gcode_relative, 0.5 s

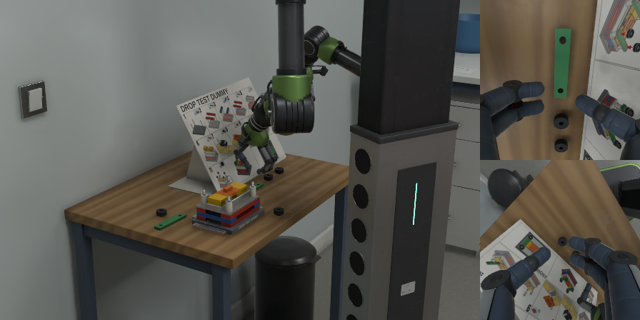R 435 -57 211, 0 1 -100, -99 10 0, 22, tips 0 -20 146, 12 19 146, -12 19 147. L 359 154 58, 0 0 -100, 91 42 0, 33, tips 0 25 129, 12 -25 130, -12 -24 130. Base. Camera -1474 1196 848, 83 -45 -34, -48 -88 0

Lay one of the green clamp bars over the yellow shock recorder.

T1 G91 G1 X0.0 Y0.0 Z0.0 A0.0 B0.0 C0.0 S21.8
T2 G91 G1 X0.8 Y-1.0 Z-30.4 A0.0 B0.0 C0.0 S33.6
